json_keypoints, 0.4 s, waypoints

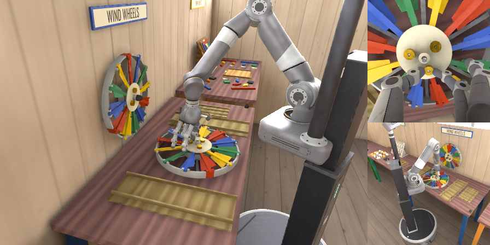R 441 270 882, 0 2 -100, -16 99 2, 17, tips 0 -21 175, 30 95 176, 0 20 177, -30 95 176. Base. Camera -291 1059 1520, 63 -63 -46, -70 -71 2
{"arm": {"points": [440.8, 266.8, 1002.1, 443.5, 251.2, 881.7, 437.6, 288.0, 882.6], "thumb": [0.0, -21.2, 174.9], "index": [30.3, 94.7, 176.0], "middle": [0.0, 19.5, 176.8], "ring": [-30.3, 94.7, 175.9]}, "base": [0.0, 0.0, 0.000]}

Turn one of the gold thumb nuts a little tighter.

{"arm": {"points": [439.2, 267.4, 1002.0, 441.4, 250.5, 881.6, 435.6, 290.0, 882.5], "thumb": [0.0, -23.3, 175.0], "index": [30.3, 94.5, 175.8], "middle": [0.0, 21.4, 177.1], "ring": [-30.3, 94.9, 175.7]}}
